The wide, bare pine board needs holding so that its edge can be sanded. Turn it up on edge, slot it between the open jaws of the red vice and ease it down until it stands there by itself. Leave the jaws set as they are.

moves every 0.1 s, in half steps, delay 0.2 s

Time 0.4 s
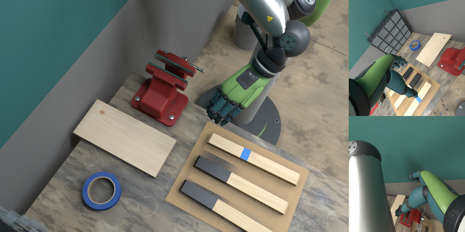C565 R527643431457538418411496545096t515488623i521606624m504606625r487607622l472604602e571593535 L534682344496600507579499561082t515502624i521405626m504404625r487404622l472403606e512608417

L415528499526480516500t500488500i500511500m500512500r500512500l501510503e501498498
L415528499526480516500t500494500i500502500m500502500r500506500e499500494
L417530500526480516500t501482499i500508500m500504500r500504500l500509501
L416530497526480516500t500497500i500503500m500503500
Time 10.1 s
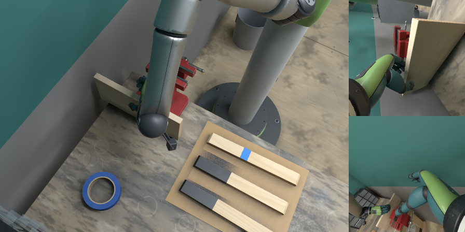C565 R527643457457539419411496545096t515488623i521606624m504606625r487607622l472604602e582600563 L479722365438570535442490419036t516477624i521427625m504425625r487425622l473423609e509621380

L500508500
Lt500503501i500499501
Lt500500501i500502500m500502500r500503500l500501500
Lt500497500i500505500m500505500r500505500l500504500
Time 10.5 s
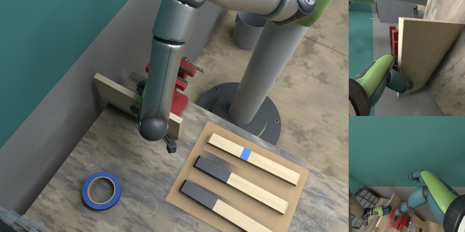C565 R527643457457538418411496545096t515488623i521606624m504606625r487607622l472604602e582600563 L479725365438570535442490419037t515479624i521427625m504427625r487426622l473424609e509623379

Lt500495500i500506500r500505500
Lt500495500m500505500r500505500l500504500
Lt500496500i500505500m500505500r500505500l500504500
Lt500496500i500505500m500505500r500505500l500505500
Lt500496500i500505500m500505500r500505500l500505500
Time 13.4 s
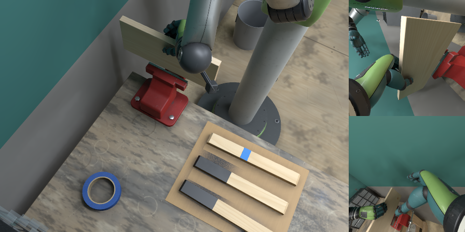C565 R527643457457539418411496545096t515488623i521606624m504606625r487607622l472604602e582600563 L503688392438570535442489419013t517469624i522440626m504442625r488445622l473445610e531590413

L501500498500500497500
hold
Lt498472489
L500500500
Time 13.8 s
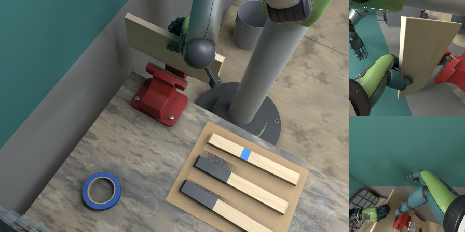C565 R527643457457539419411496545096t515488623i521606624m504606625r487607622l472604602e582600563 L504690394439571535442490419013t517469624i522440626m504442625r488445622l473445610e530591414

L499508502497504500500
L498520503496508499500
L498528503
L500532500
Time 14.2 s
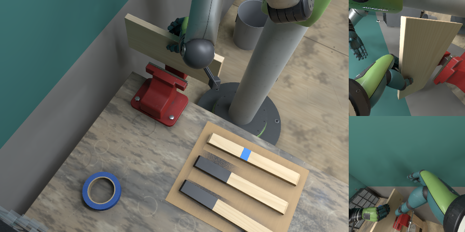C565 R527643457457538419411496545096t515488623i521606624m504606625r487607622l472604602e582600563 L504691395440571535440489420013t517469624i522440626m504442625r488445622l473445610e529592414

L501540498
L500546500
L500548500
L503542500
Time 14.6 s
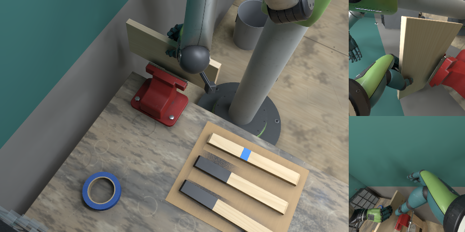C565 R527643457457538419411496545096t515488623i521606624m504606625r487607622l472604602e582600563 L504698395440572536439489421013t517469624i522440626m504442625r488445622l473445610e525595411

L503528500t497472489r501506497
L502516501
L500510500
L500510500
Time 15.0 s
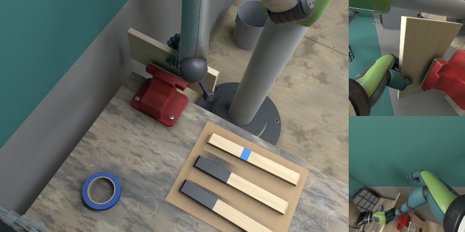C565 R527643457457539419411496545096t515488623i521606624m504606625r487607622l472604602e582600563 L504708395441572536439489421013t517469624i522440626m504442625r488445622l473445610e519600406

hold
hold
hold
L500504500t498478493i498514495m500503499r500504498
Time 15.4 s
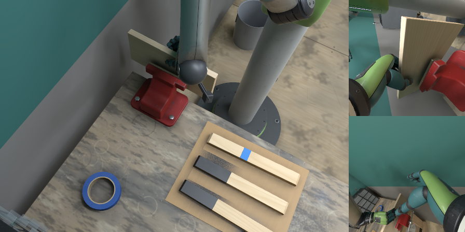C565 R527643457457538418411496545096t515488623i521606624m504606625r487607622l472604602e582600563 L504709395440572536439489421013t516469624i522440626m504442625r488445622l473445610e518601406

Lt499492498i499505498m500501499r500502499
Lt500501500i500499500m500499500r500499500l500499500
L500502500i501498500m500499500r500498500l500498500
Lt500501500i501498500m500498500r500498500l500497500
Lt500501500i500498500m500497500r500497500l500497500
Lt500504499i500493499m500494500r500493500l500493500
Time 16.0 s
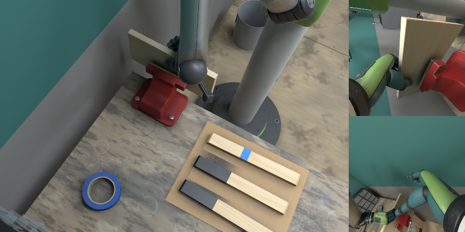C565 R527643457457538418411496545096t515488623i521606624m504606625r487607622l472604602e582600563 L504710395440572536439489421017t515472625i522438626m504441625r488443622l473444610e518601406

Lt500510499i499489499m500489500r501489500l500485500
Lt500511499i499488499m500487500r500485500l500483500
Lt500506500i499492500r500487500
Ll500493499
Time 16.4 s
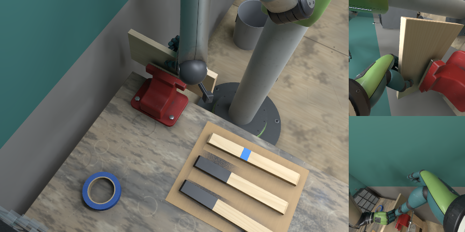C565 R527643457457538418411496545096t515488623i521606624m504606625r487607622l472604602e582600563 L504710395440572536439489421031t515478624i522430625m504432625r488435622l473432610e518601406

hold
L500496500t500501500i500498500m500497500r500497500l500497500
L504474498t500507500i500493500m500492500r500493500l500493500
L508452496t500503500i500498500m500497500r500498500l500497500
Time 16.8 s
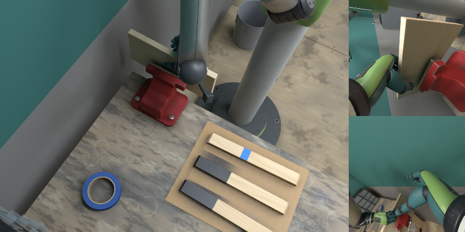C565 R527643457457538418411496545096t515488623i521606624m504606625r487607622l472604602e582600563 L504710395441572536439489421042t515482624i521424625m504425625r488424622l473423609e518601406

L510438492t500507500i500494500m500494500r500494500l500496500
L512432489t500502500i500498500m500498500r500498500
L521428478t500507500i500492500m500493500r500492500l500492500e550462513
L530426465t500511500i500489500m500489500r500489500l500492499
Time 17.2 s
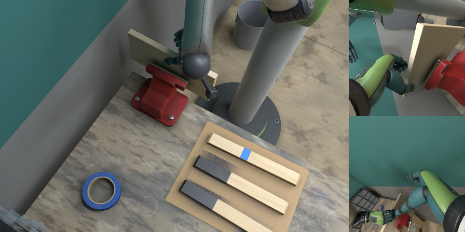C565 R527643457457538418411496545096t515488623i521606624m504606625r487607622l472604602e582600563 L506699394440572536439489421053t515488624i521419625m504419625r488419622l473417609e526594411

L534428458t500516500i500484500m500484500r500485500l500490497
L534434458t500518499i500483499m500483500r500484500l500490496
L526450467t500514498i500487498m500486500r500486499
L519466477t500508499i500493499
